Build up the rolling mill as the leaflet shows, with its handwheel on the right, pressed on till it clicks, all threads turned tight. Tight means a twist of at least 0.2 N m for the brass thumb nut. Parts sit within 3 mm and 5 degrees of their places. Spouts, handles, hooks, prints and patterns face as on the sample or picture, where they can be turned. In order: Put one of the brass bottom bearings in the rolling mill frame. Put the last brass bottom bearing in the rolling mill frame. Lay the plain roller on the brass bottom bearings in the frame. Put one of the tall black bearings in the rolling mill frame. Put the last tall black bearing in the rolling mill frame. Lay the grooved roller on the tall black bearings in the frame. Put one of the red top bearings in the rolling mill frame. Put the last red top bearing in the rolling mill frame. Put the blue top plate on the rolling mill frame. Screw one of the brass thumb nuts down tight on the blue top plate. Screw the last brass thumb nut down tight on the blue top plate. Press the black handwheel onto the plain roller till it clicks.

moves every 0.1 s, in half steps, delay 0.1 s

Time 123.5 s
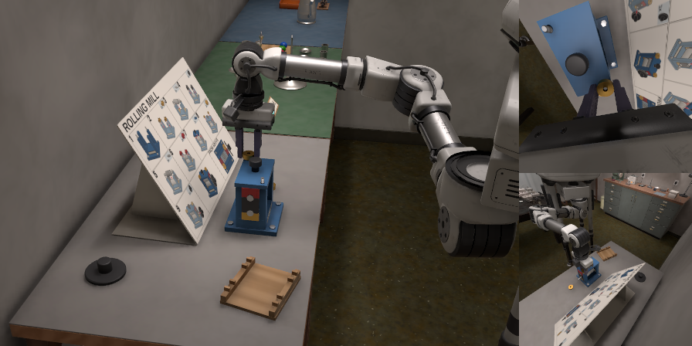C530 R497663559500600500402500521028e585616545

R498500499501612503500
R498500499501612503500
R497498498501614503500
R497498498502614501500
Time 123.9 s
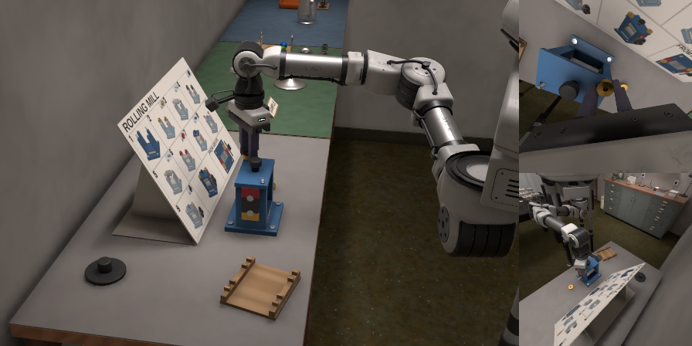C530 R497663559500600500459500591028e586611544

R497500498502614501500e498496499
R497498501502612501500
R497500501501612503500e503504502
R497500501501614503500e501506503
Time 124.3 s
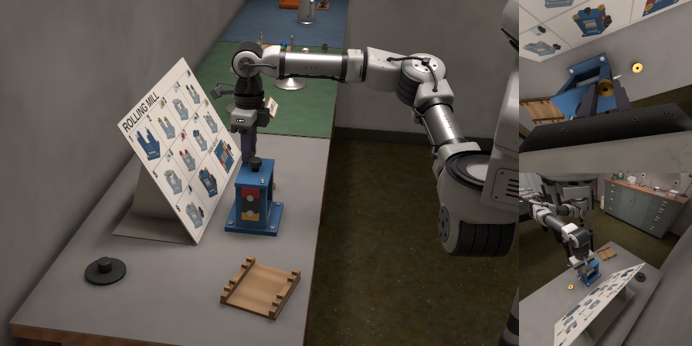C530 R497663559500600500530500595028e586609543

R497498501502614501500
R497500501502614501500e500500500
R497500501502614501500e501506503
R497498501502614501500
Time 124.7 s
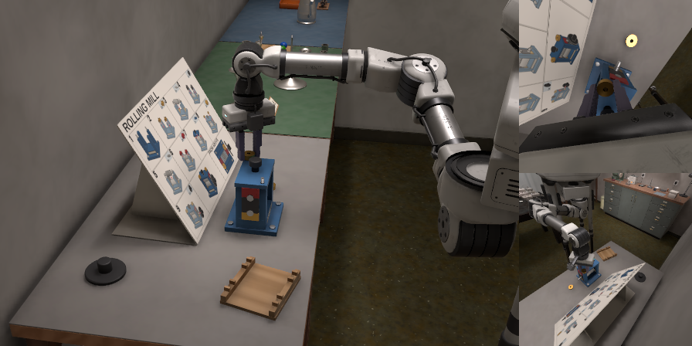C530 R497663559500600500595500532028e586609543

R497500501502614501500e500504500
R498500499501614503500
R498500499499614502500e501494498
R498500499499614502500e499504502
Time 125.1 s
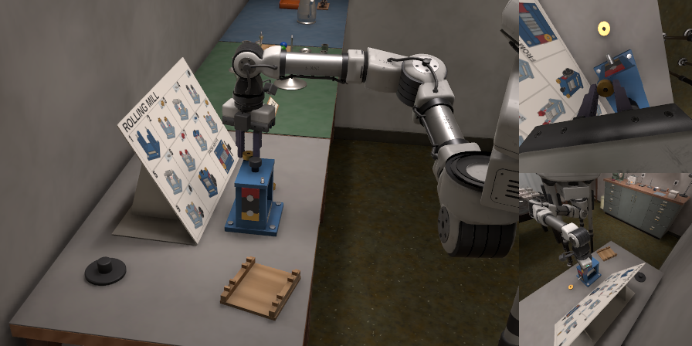C530 R497663559500600501588501452027e586609543

R498500499499616502500e499504502
R498500499501612503510
R502498501502586501507
R502498501500552500500
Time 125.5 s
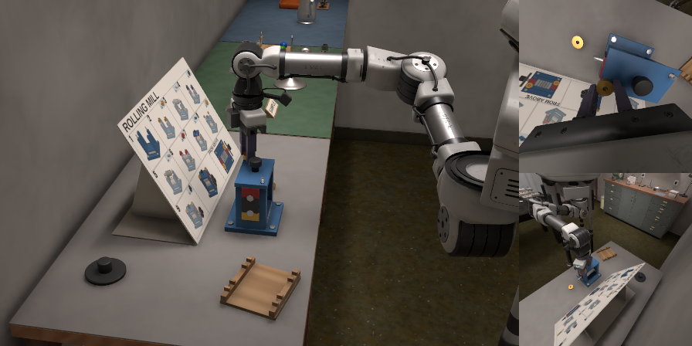C530 R497663559499600501527501404028e586608543

R500498500500524500500
R500498500500510500500
hold
hold
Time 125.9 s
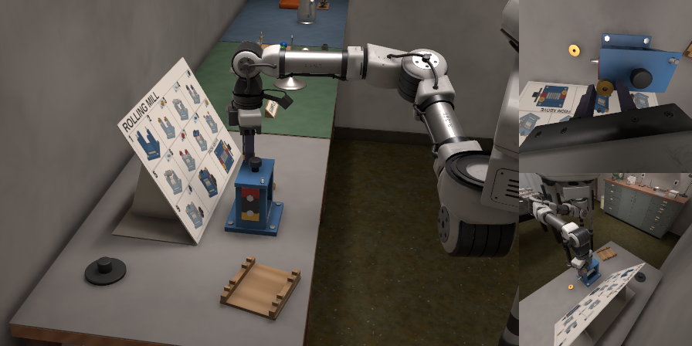C530 R497663559500600501511501401036e586607542

hold
hold
R500500500500454500500e501518507
R500502500500408500500
R500502500500388500500
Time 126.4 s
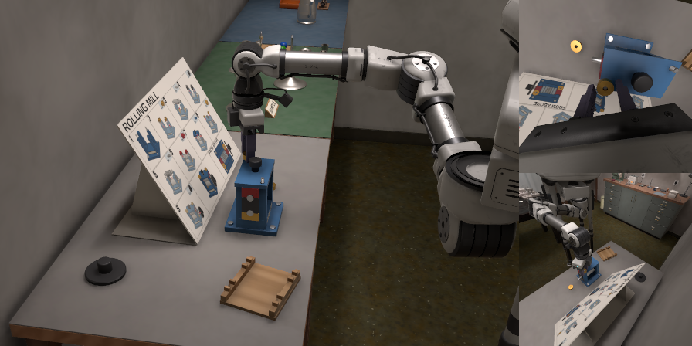C530 R497663559500600500533501406036e586608543

R500500500501388498500
R500500500501386498500
R500502500498386499500
R500500500498386499500
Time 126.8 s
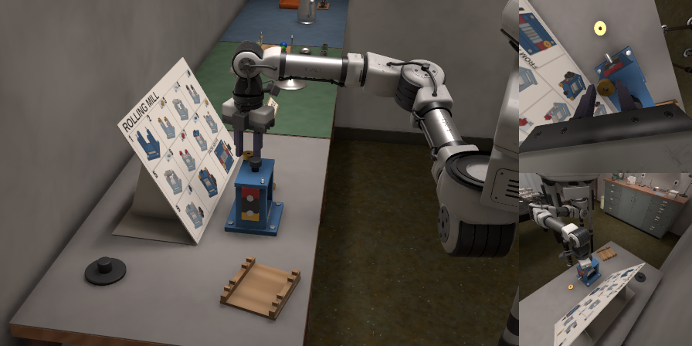C530 R497663559499600501592501461036e586613544

R500500500500388500500
R501500498500388500500
R502502501500386500500
R500500500500386500500e497522505
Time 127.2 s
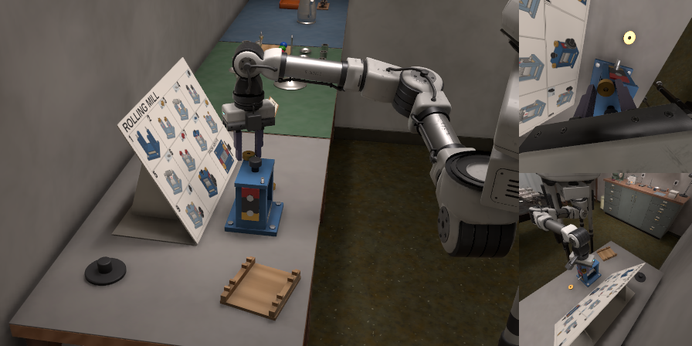C530 R497663559499600500591501542036e586617546

R500500500500386500500
R500500500500386500500
R500500500501388498500
R500502500501388498500
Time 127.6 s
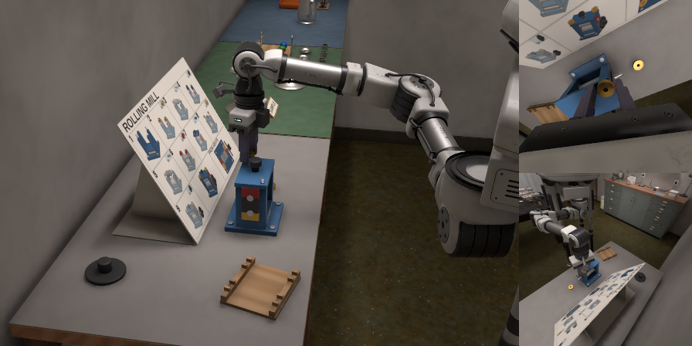C530 R497663559500600500530500595036e585621547

R498500499500386500500e503496499
R500500500500386500500
R500498500500386500500
R500500500498386499500
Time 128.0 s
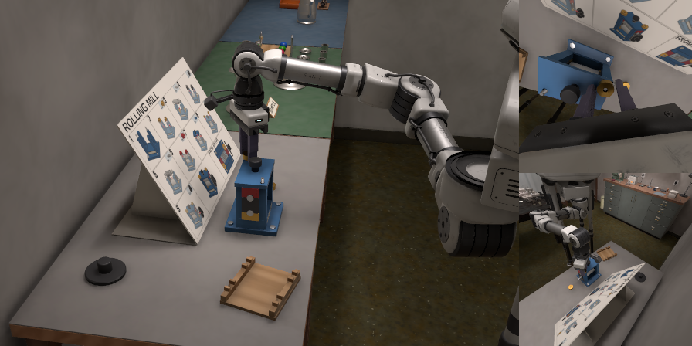C530 R497663559500600501449499586036e585621547

R500500500498388499500
R500500500500388500500e504488497
R500500500500386500500
R500500500501386498500
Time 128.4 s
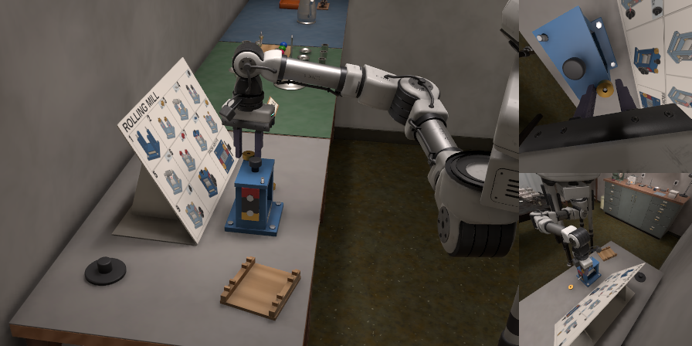C530 R497663559500600500402500521036e585622547

R500502500500386500500
R500500500500386500500
R500500500500388500500
R500500500501388498500
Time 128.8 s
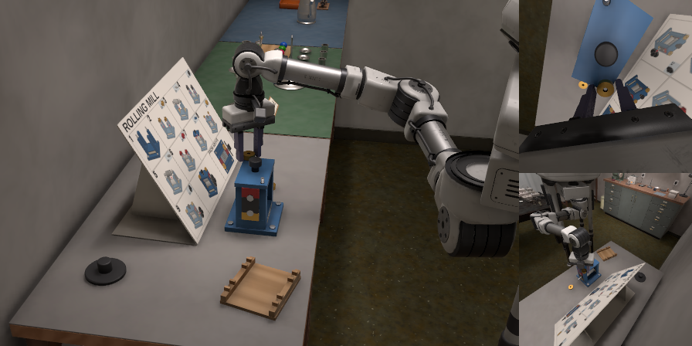C530 R497663559499600501419500441036e585624547

R500500500501392498464
R500500500498418499500
R500500500498458499500
R500502500500524500500
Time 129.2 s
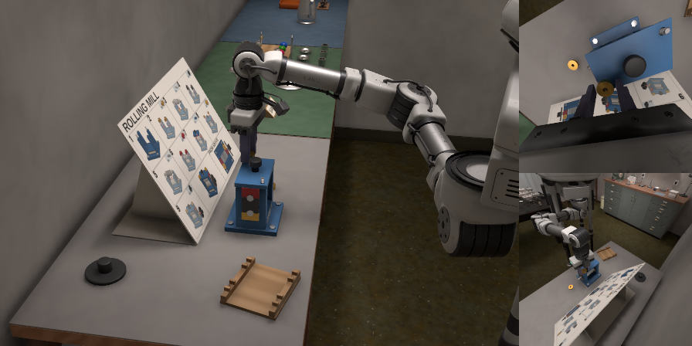C530 R497663559500600500470500405036e584626547

R498500499502580501500e505474496
R500500500500608500500e509456491
R501500498500616500500
R500500500500616500500
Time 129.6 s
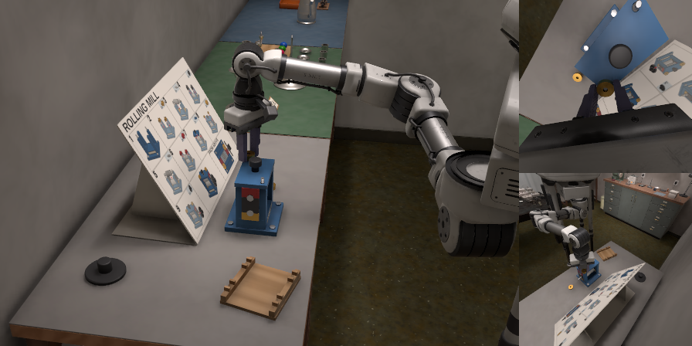C530 R497663559500600500426500433028e585621547

R498500499502616501500
R498498499502616501500
R498498499501614503500
R498500499499616502500
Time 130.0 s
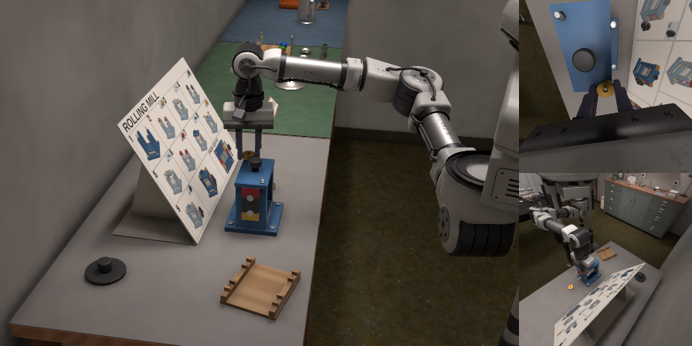C530 R497663559500600501400500510029e585617546

R500500500499616502500
R499500502500616500500e502490497
R499500502502616501500
R500500500502614501500
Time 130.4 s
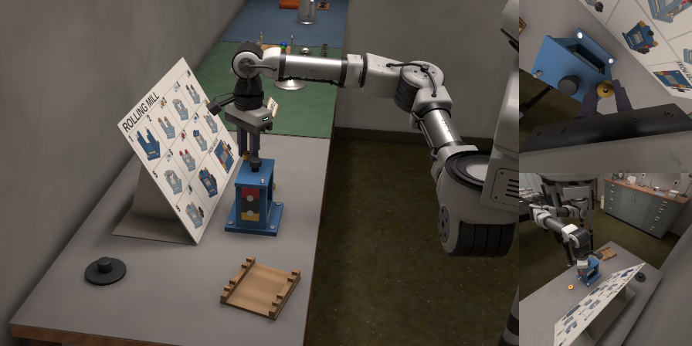C530 R497663558500600500440500580029e586614545

R502498501502616501500
R500498500499616502500
R500498500501616503500e501484494
R500500500500616500500e503500499
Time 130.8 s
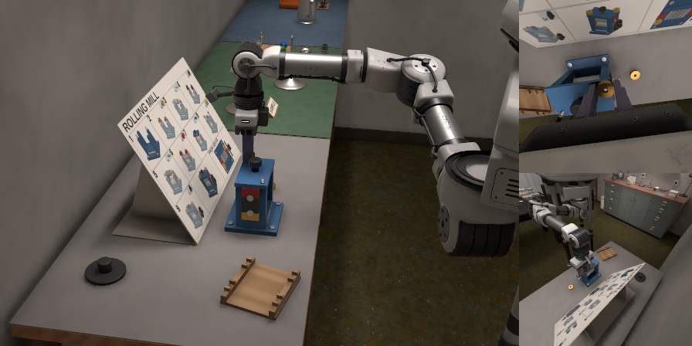C530 R497663559499600500520500598029e586610543

R500500500500614500500e501508503
R498500499500616500500
R501500498500616500500e499504502
R499500497502616501500
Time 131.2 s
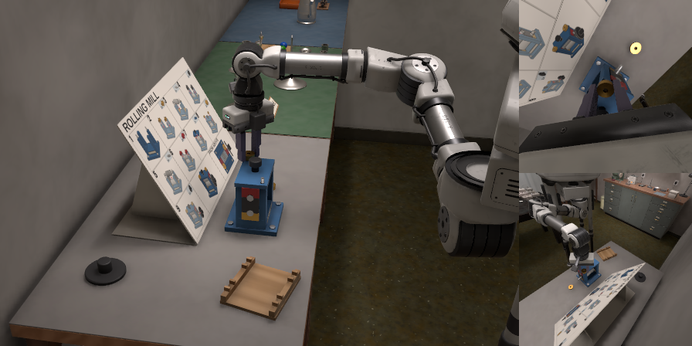C530 R497663559500600500586500552029e586609543

R498500499502616501500e499494497
R498500499499614502500e499506502
R498500499499616502500e501506503
R497500501499616502500
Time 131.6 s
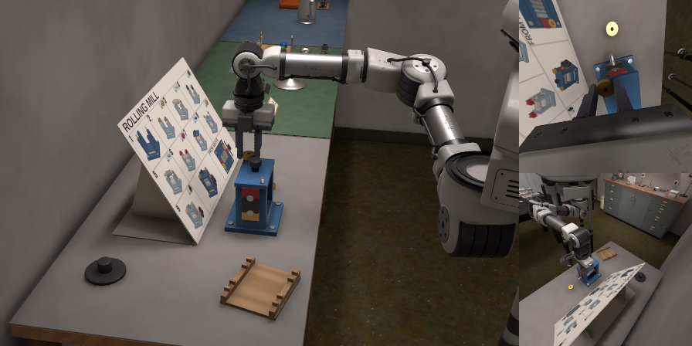C530 R497663559500600500596500471028e586610543

R499500502499610502500e499502502
R499500502502586501500e500512504
R499500502502552501500
R500502500500526500500
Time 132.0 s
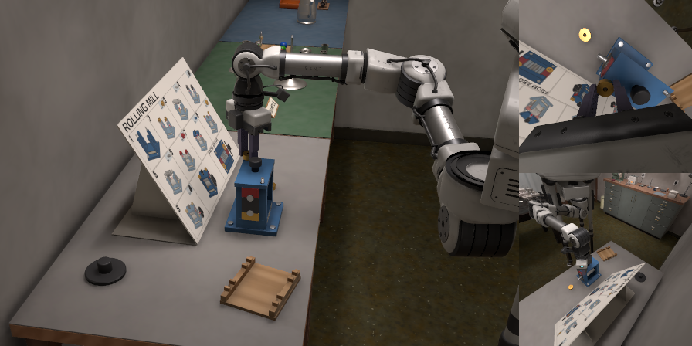C530 R497663559500600501557501418028e586610544

hold
R500500500500504500500
hold
R500500500500510500500
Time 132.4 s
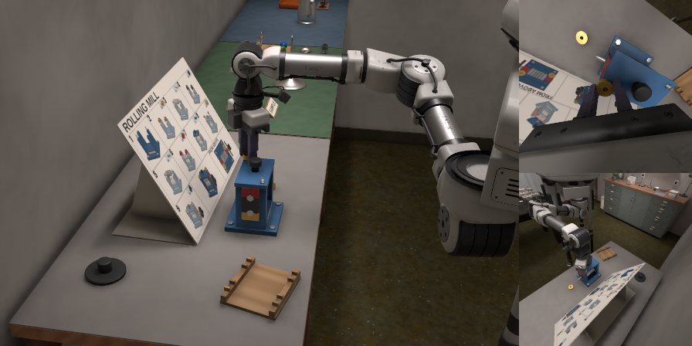C530 R497663559500600500551500414028e586610544

R500500500500548500500
R500500500502582501500
R500500500502564501500
hold
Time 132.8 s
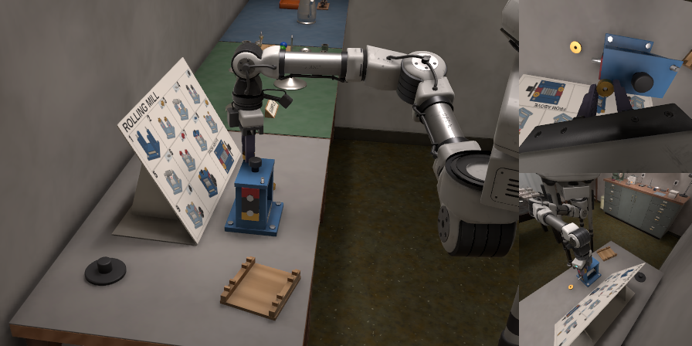C530 R497663559500600501516501401028e586608543

hold
hold
R500500500500504500513
hold
hold
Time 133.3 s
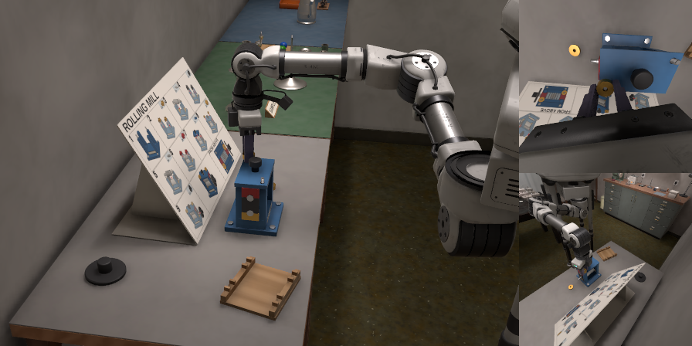C530 R497664559500600501512501401028e586607542

hold
hold
hold
R500500500500476500500
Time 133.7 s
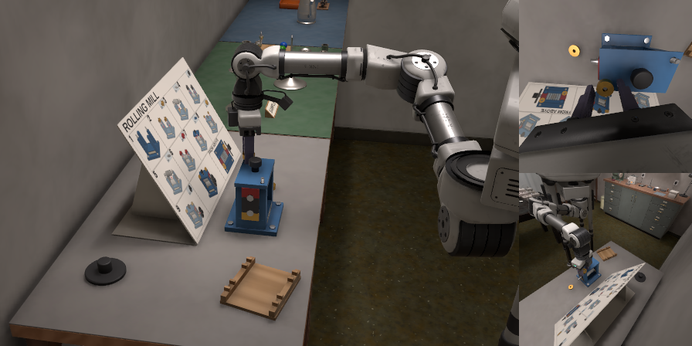C530 R497664559500600501511501401041e586607542

R500498500500434500500
R502496501498404499500
R502496501498394499500
R500496500500394500500
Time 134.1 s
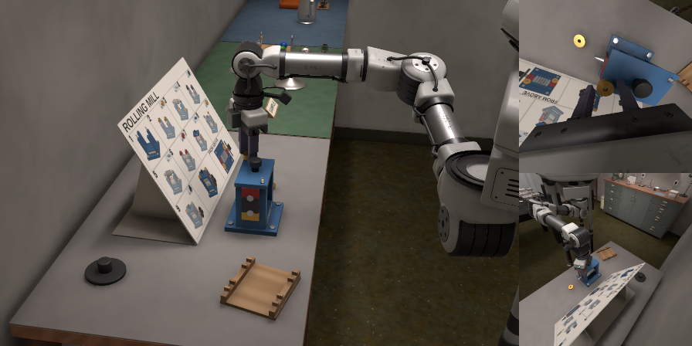C530 R497663559500600501541501409041e586609543

R498496499500394500500
R500496500500394500500e498524508
R500496500500392500500
R500498500501392498500
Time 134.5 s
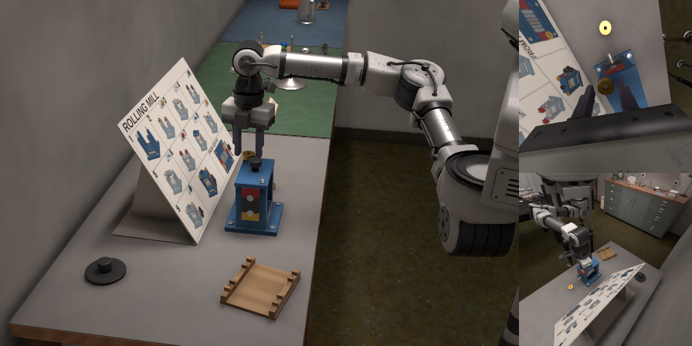C530 R497662559499600500596501473041e586614545

R500496500501394498500
R500498500500418500500
R500498500500458500500
hold
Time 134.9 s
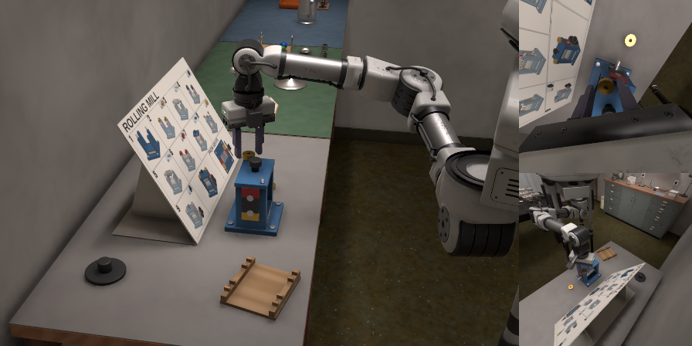C530 R497661559500600500590500544041e585617546

hold
hold
R500484500
R503466504500502500505
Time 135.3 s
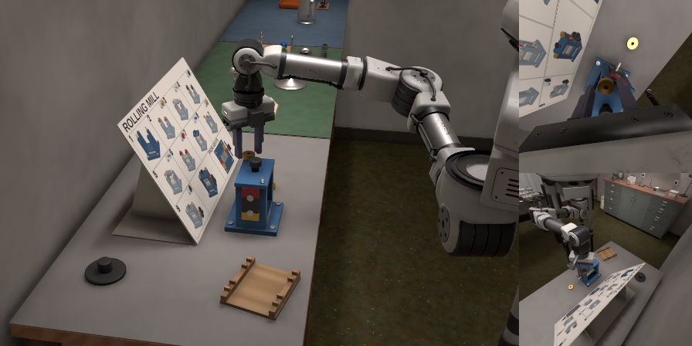C530 R497661559500600500587500549041e585617546

R518460526500504500500
R535468549500508500500
R547492567499510502500
R547518572499510502500
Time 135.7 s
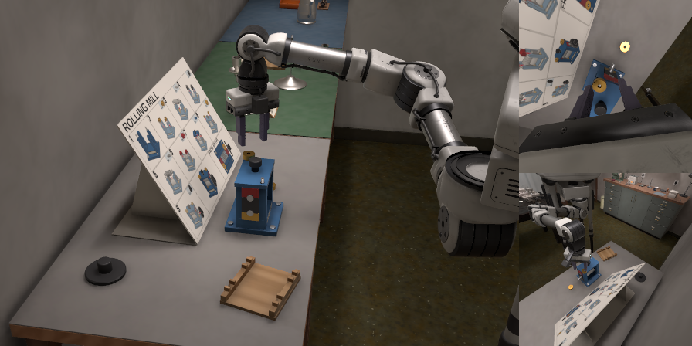C530 R499655562500600501588500547045e587614545

R539552558500510500500
R526578540500510500500
R518594526500510500500
R510598515500508500500
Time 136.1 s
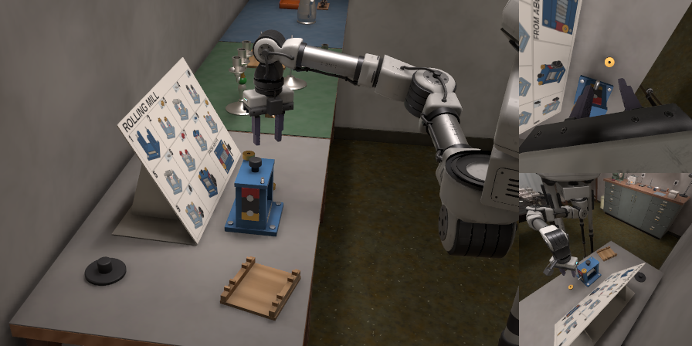C530 R509664576499600500592501539046e593619547

R507596508500506500500e509552509
R504590505500504500500e505548507
R501572503500504500500e502538505
R499548502
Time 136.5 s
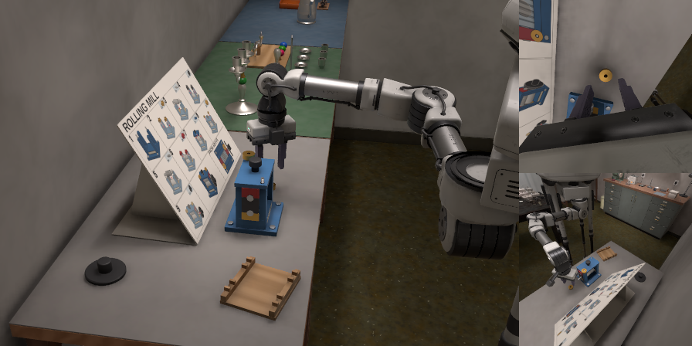C530 R510684579499600499594501535046e596629548

R500524500
R500508500
hold
hold
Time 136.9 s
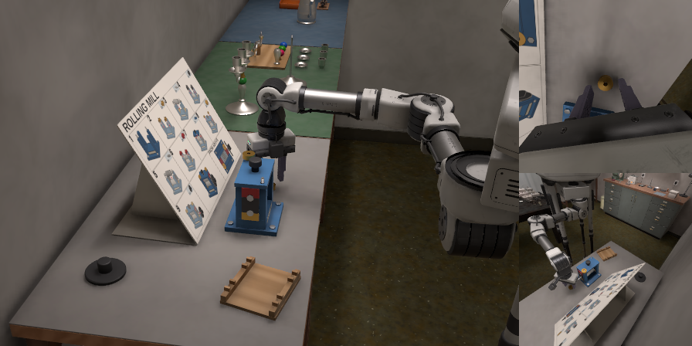C530 R510690579499600500594501533046e596633549

R500510500
R500520500
R500524500
R500520500
R500514500
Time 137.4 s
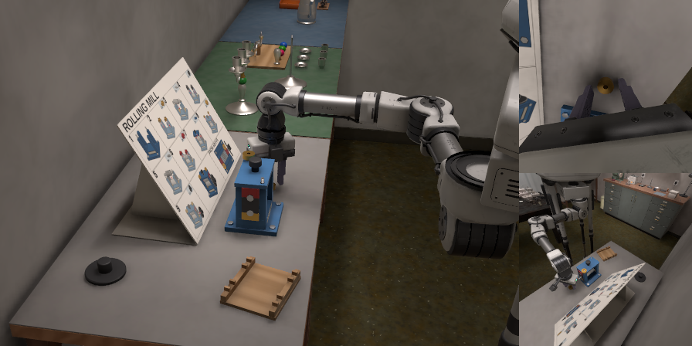C530 R510694579499600499594501533046e596634549

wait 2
R500500500500500500460
R500500500500500500460
R500500500500500500460
hold
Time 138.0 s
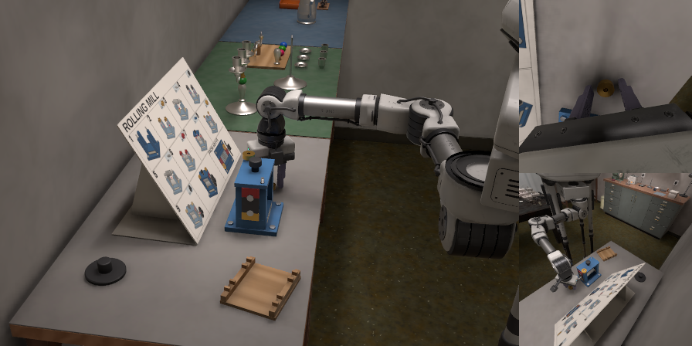C530 R510696579499600500594501533046e596635549

R500500500500500500460
hold
hold
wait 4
R500478500500494500500
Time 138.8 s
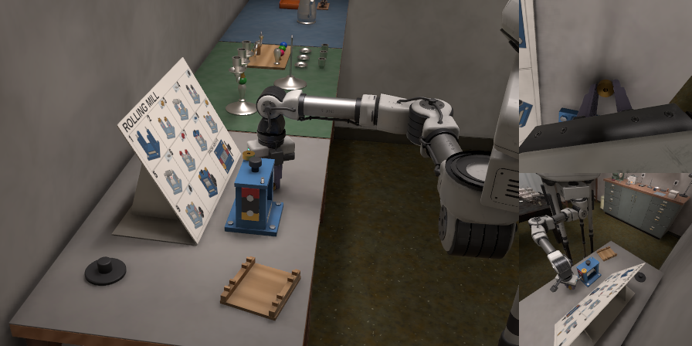C530 R510696579499600500594501533027e596635549

R500456500500488500500
R498432499500476500500
R497420498500466500500
R497416498501462498500
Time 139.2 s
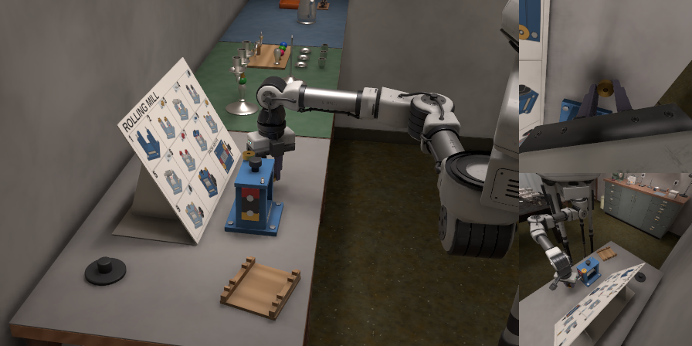C530 R510687579499600500591501542027e596631549

R497418498500462500500
R498424492500460500500
R497432485498460499500
R496440475498462499500
